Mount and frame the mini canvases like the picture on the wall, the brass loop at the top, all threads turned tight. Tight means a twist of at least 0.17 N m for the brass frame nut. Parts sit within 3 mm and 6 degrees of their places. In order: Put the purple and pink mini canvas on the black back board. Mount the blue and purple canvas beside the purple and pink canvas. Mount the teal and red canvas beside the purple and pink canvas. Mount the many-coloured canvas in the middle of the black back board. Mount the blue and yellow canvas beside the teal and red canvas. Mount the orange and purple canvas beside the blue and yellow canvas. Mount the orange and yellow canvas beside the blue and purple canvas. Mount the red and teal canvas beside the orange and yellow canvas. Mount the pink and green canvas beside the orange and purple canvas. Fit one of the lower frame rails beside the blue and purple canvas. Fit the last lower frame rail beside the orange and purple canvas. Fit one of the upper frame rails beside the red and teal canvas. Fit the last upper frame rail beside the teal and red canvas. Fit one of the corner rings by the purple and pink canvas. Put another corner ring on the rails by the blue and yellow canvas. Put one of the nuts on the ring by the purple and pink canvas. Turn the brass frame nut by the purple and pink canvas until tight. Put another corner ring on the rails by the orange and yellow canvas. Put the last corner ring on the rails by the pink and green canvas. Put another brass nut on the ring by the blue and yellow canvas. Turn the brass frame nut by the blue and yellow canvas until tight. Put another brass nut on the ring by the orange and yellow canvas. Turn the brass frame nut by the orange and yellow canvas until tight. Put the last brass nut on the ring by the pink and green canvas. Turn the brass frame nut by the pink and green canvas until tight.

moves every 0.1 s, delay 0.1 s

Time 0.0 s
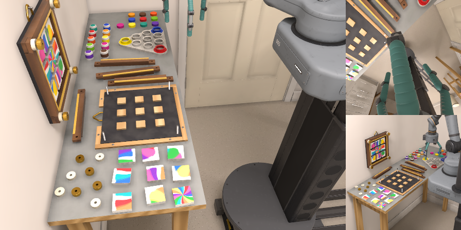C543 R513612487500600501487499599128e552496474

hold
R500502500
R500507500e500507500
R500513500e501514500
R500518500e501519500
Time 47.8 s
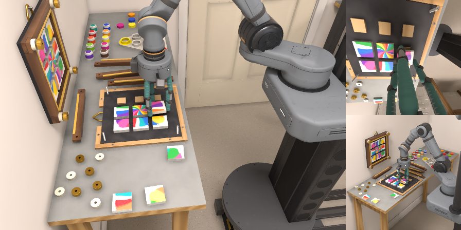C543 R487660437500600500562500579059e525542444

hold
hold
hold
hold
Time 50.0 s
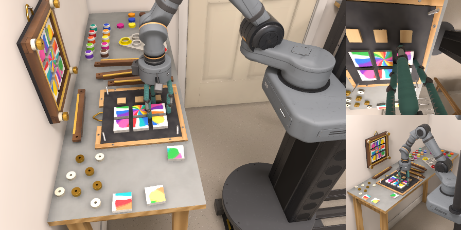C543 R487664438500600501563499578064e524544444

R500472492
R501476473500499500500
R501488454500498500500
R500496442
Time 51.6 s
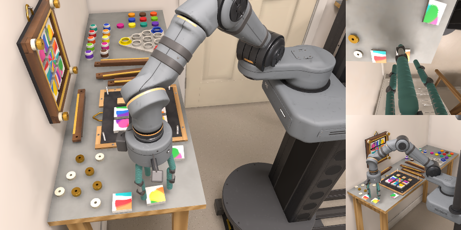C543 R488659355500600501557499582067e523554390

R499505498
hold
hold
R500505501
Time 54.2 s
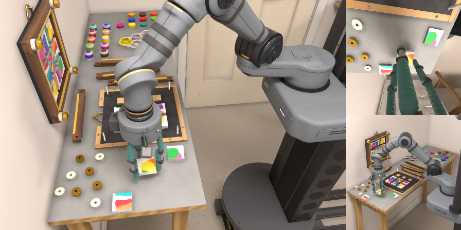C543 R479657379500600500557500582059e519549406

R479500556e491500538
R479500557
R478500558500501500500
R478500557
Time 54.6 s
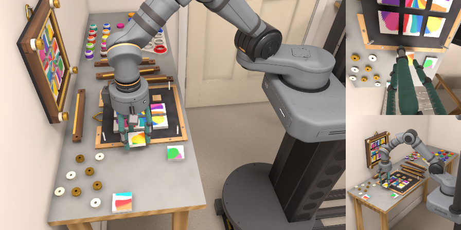C543 R469657407500600500559500581059e515550422

R479500556501501500500
R479500557
R478500557501501501500
R478500557500502501500
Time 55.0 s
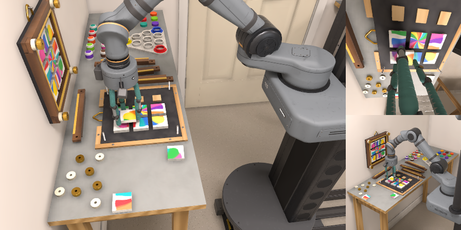C543 R461657429500600500560500580059e511552437

R479501555
R484507544
R488512531
R493509515
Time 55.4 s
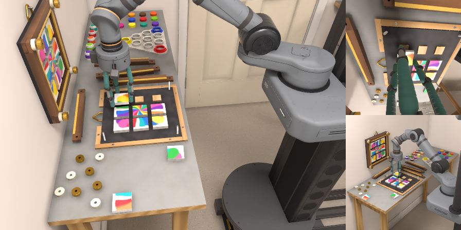C543 R454660449500600500561500579059e506558448

R498503504
R500500500501501500500
hold
R500500499500500500500
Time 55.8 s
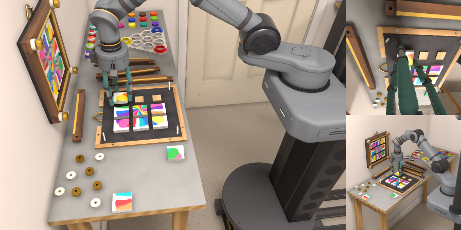C543 R453661450500600501561500579059e506559448

hold
hold
hold
R501502501
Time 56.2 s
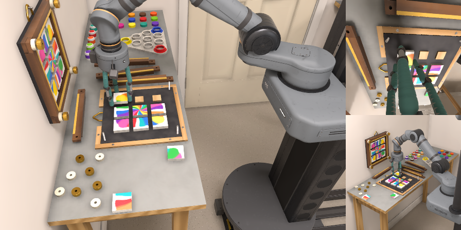C543 R453661450499600501561500579059e506559448

R501503502
R501504502
R500504500
R500504500
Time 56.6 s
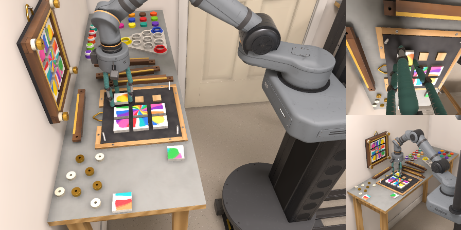C543 R454662450500600501561500579059e506559449

R500504500
R500504500
R500504500
hold
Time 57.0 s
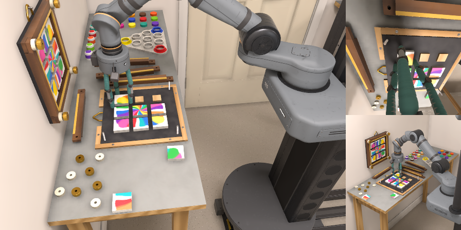C543 R454664450500600501561500579059e505560449

hold
hold
R500500500500500500510
R500500500500500500505
hold
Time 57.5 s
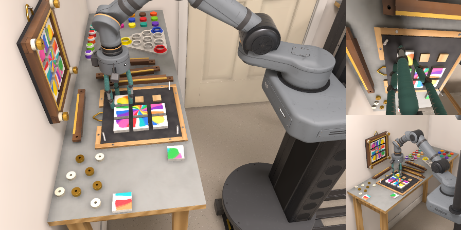C543 R454664450500600501561500579065e505560449

hold
hold
hold
R500485499
R501471495500498500500
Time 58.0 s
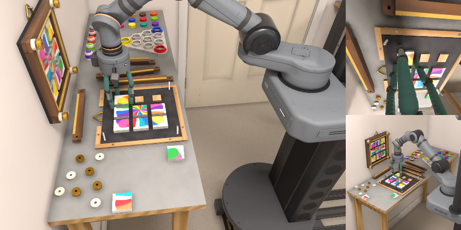C543 R454660450499600501561500579064e506559449

R503469480500491500500
R506477463500484499500
R507489450501478499500
R508497444500475500500
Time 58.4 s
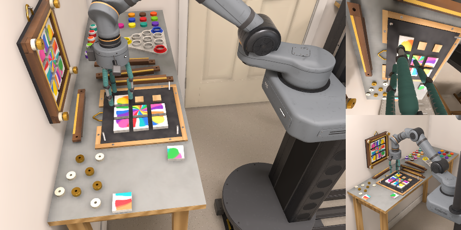C543 R456652436500600501542499591064e510553440

R509500442500474500500
R510500442500474499500
R509500441500474499500
R509500442500474500500
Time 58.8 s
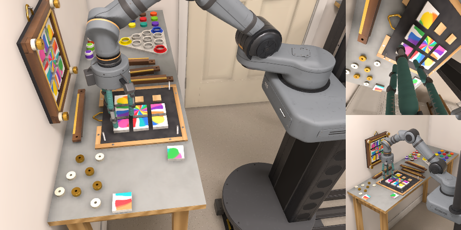C543 R459652410500600501504499600064e511553425

R509500443499474500500e502507469
R509500443499475500503e501509468
R509500442500475500500e502510465
R509501441500474500500e502511463
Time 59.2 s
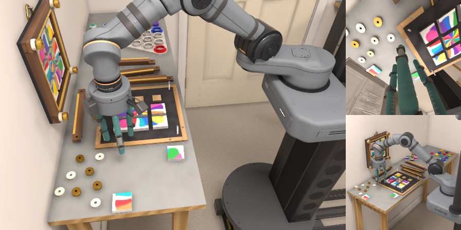C543 R463652385500600501465499594067e512556410

R508501442499474500500
R508501444499475500500
R508503445499475500500
R508508449500477500500
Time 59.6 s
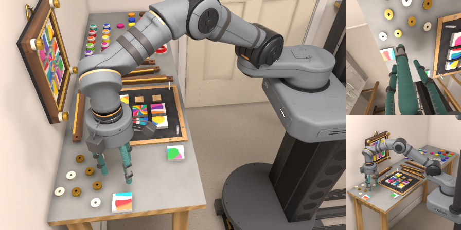C543 R467652360500600501431500573067e512563393

R505519466500485500500
R501526484499493501500
R499518497
R500506501499500500500
